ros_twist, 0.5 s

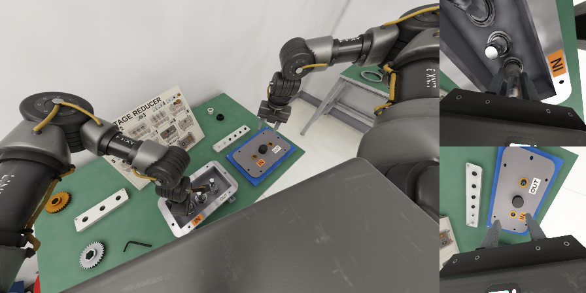R 430 -380 187, 0 0 -100, -68 -73 0, 52. L 294 36 61, 0 0 -100, -92 40 0, 35. Base. Camera 116 -28 665, 53 -22 -82, -38 -92 0

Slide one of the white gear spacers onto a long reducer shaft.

right_twist: {linear: {x: 0.000, y: 0.000, z: 0.000}, angular: {x: 0.00, y: 0.00, z: 0.00}}
right_gripper: {position: 0.052}
left_twist: {linear: {x: 0.000, y: 0.000, z: -0.018}, angular: {x: 0.00, y: 0.00, z: 0.00}}
left_gripper: {position: 0.000}
cmd_vel: {linear: {x: 0.000, y: 0.000}, angular: {z: 0.000}}
